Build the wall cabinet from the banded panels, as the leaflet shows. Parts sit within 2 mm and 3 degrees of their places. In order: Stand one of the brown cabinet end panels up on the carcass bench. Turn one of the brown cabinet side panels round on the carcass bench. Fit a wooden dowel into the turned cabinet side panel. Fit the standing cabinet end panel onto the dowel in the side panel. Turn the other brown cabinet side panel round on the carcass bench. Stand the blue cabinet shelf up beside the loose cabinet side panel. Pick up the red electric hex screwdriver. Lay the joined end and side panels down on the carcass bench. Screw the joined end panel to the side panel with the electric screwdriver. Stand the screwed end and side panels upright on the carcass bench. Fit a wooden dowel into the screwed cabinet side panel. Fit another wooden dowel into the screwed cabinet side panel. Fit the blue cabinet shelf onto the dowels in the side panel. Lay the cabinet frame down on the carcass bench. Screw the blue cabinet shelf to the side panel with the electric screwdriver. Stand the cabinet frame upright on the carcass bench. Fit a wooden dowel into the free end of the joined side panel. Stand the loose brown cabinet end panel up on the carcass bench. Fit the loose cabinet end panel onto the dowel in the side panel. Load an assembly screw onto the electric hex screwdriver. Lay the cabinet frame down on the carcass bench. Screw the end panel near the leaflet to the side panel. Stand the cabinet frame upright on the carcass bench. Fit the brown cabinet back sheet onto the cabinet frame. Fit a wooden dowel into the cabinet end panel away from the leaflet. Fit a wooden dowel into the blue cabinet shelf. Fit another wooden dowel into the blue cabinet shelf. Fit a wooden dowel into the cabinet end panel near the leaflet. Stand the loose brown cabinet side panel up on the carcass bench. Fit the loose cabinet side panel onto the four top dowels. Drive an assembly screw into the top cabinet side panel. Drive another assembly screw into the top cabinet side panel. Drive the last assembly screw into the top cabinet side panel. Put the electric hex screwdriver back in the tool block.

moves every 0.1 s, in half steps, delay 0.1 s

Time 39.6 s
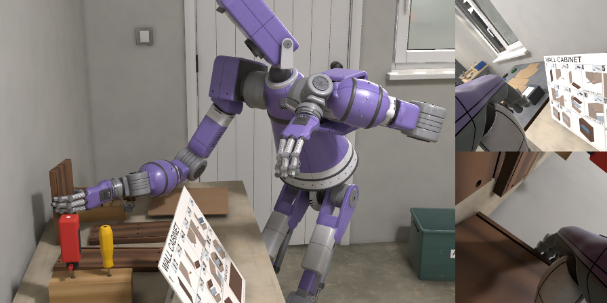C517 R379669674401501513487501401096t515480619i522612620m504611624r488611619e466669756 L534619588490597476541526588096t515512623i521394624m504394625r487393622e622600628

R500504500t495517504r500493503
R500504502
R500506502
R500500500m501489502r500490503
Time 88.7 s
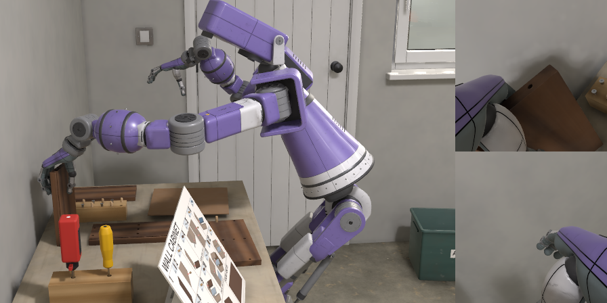C517 R440619835477597510411475538096t515473614i521620615m504621616r487622612e516630854 L378660671500600500596500473034t515478624i521429625m504429625r487428622e472611642

hold
Lt500495500i500505500m500505500r500505500
hold
Lt500495500i500505500m500505500r500505500
Lt500496500i500505500m500505500r500505500
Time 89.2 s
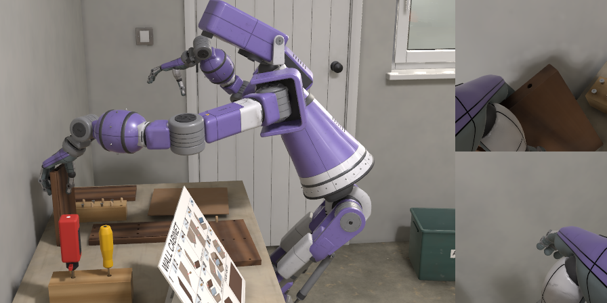C517 R440619835477597510411475538096t515473614i521620615m504621616r487622612e516630854 L378660671500600500596500473025t515473624i521433625m504433625r487432622e472611642

Lt500496500i500505500m500505500r500505500
Lt499496500i500505500m500506500r500505500
Lt499496500i500505500m500506500r500505500
Lt500496500i500505500m500506500r500505500
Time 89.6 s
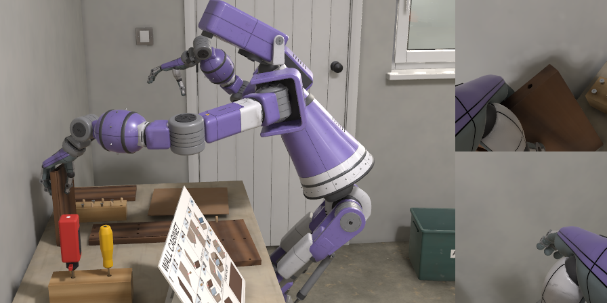C517 R440619835477597510411475538096t515473614i521620615m504621616r487622612e516630854 L378659671500600500596500473015t515469625i521438626m504440626r487438622e472611642

Lt500500499i500500499m500503500r500506500
Lt501491497i500504498m500502498r500505500
Lt501482494i500508497m500503497
Lt502477492i499511496m500505497r501504498
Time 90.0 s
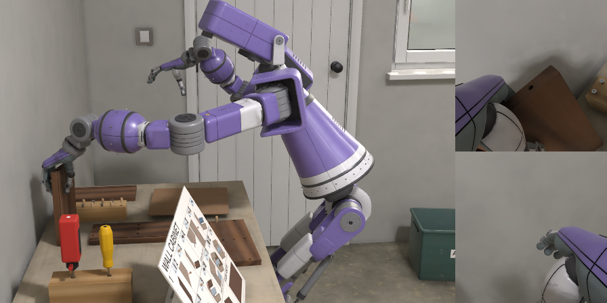C517 R440619835477597510411475538096t515473614i521620615m504621616r487622612e516630854 L378659671500600500596500473012t515469624i521440625m504442625r487444622e472611642

Lr501505498
Li499511496
Lr500504498
Lt501480493i500512496
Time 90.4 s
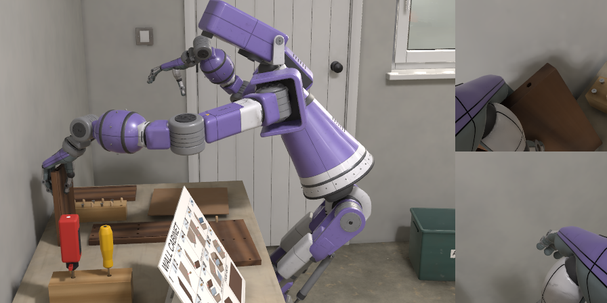C517 R440619835477597510411475538096t515473614i521620615m504621616r487622612e516630854 L378660671500600500596500473011t516467624i520440625m504442625r488445622e472611642

hold
L500490500
L500472500
L502446501
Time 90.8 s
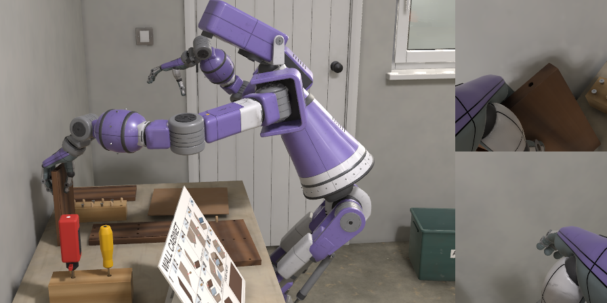C517 R440619835477597510411475538096t515473614i521620615m504621616r487622612e516630854 L378658671500600500596500473011t516467624i520440625m504442625r487445621e472610642

L504424501500502500500e501464496
L519422511500510500500
L547444529500522500500
L566468540500530500500
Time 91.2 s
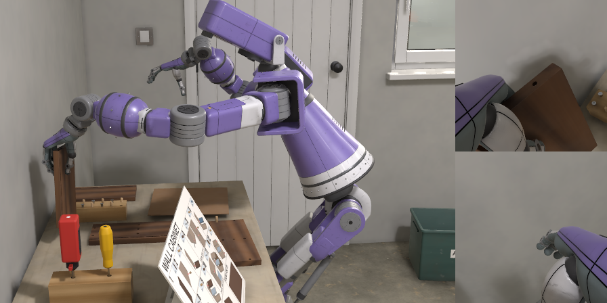C517 R440619835477597510411475538096t515473614i521620615m504621616r487622612e516630854 L382644673500600499595500467011t516467624i520440625m504442625r487446621e473604641

L575480545502536501500
L579490547503538499500t499480493r501502499
L581492547501538498500
L580492549501538498500
